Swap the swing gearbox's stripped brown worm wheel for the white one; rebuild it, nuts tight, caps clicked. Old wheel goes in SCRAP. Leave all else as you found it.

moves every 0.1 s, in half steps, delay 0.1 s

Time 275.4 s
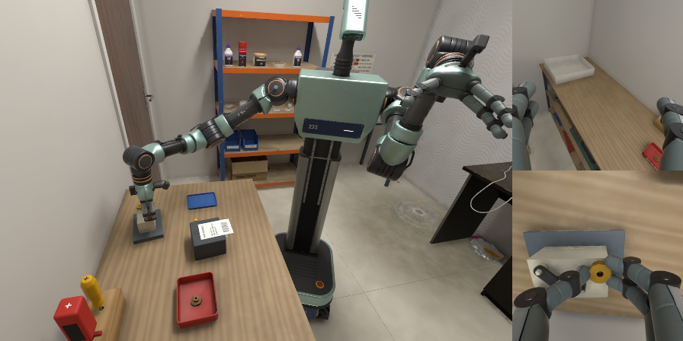C531 R408657430499600499541499409014t500484645i512516646m488516646e458602494 L583528356459531414409488540126t500575645i512426647m488426647e605588423

R506498502500592500500
R508498501500612500500
R508498501500616500500
R506498500500612500500
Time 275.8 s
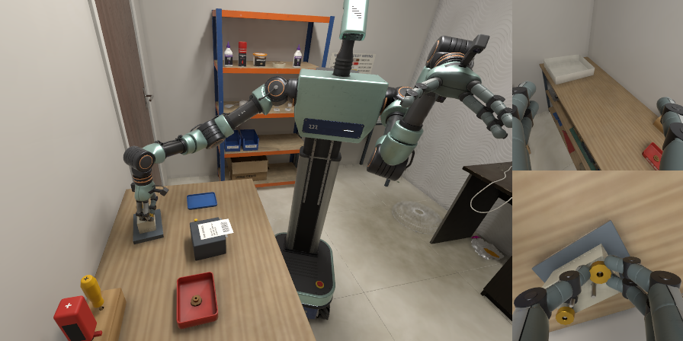C531 R409657430498600500469500405014t500485645i512515646m488516646e458602494 L583528356459531414409488540126t500575645i512426647m488426647e605588423

R506498500501602498500
R506498500500566500500
R504498501500524500500
hold
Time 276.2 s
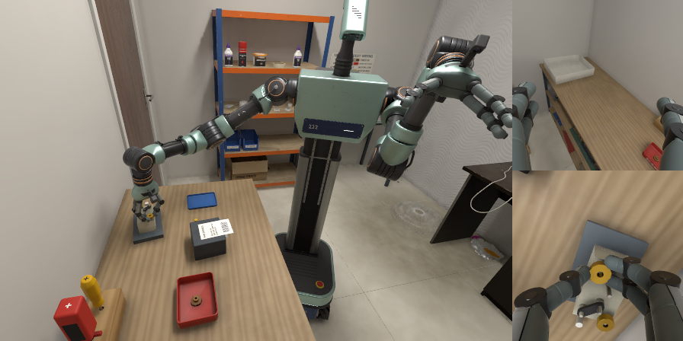C531 R409657430499600501428500431014t500485645i512515646m488516646e458602493 L583528356459531414409488540126t500575645i512426647m488426647e605588423

hold
Rt500508497i500495499m500493498
Rt500503499i500498499m500498499
Rt500499500i500501500m500501500
Rt500498500i500502500m500502500
R504498501t500497500i500503500m500503500
Rt500496500i500504500m500503500
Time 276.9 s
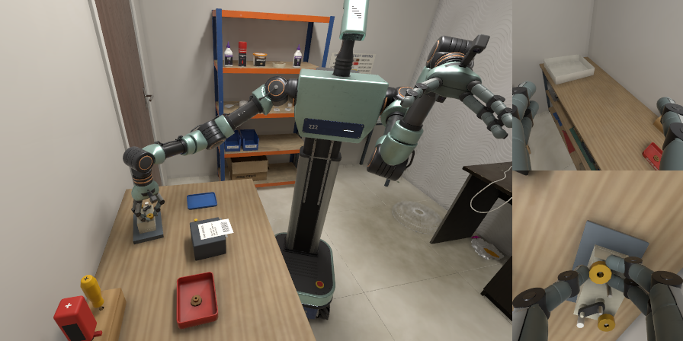C531 R409658430499600501428500430019t500482646i512518646m488519647e458602492 L583528356459531414409488540126t500575645i512426647m488426647e605588423

Rt500497500i500503500m500503500
Ri500501500
Rt500499500i500499500m500501500
Rt500499500i500499500
R503494503t500499500i500501500
R505480504
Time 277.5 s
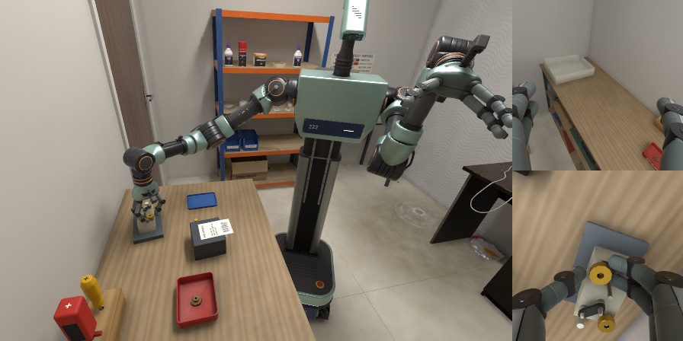C531 R409657430499600501428500430025t500479646i512520646m488521647e458602493 L583528356459531414409488540126t500575645i512426647m488426647e605588423

R505466504
R503472503
R503488503
hold
